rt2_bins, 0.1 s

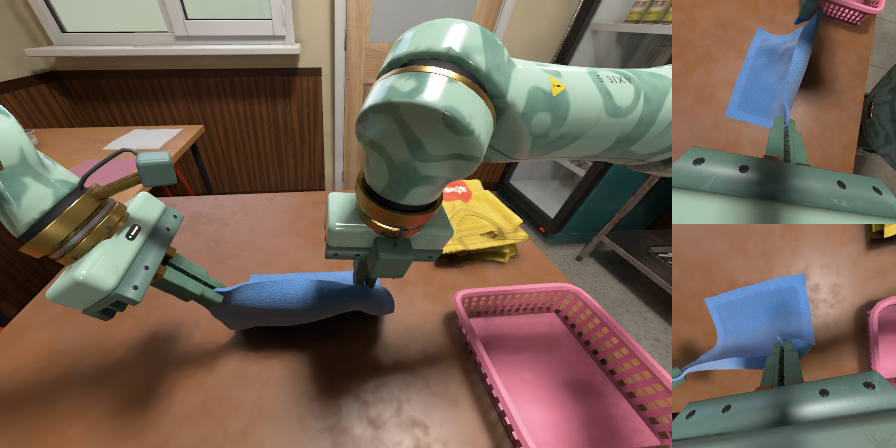R 456 -64 139, 16 9 -98, -4 -99 -10, 4. L 453 123 137, 4 -51 -86, -100 -2 -3, 4. Base. Head -6 40. Camera 265 -8 391, 76 -8 -64, -10 -99 0

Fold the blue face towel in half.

0 123 128 123 127 129 128 242 123 128 123 129 129 127 253 128 128 128 128 128
